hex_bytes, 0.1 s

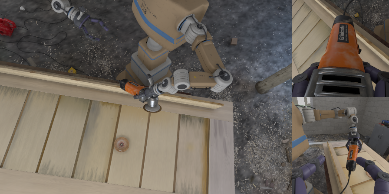R -138 899 696, 85 27 -46, -46 -6 -89, 64, tips 0 -41 146, 0 40 146. L 72 1086 449, -56 82 13, 68 36 64, 50, tips 0 36 145, 0 -31 147. Camera 2216, 9 93 37, 100 -10 0

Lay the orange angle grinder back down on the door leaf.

8008008008008008007C48008008008008008007927F48087ED7B6729B8D800800800800800800
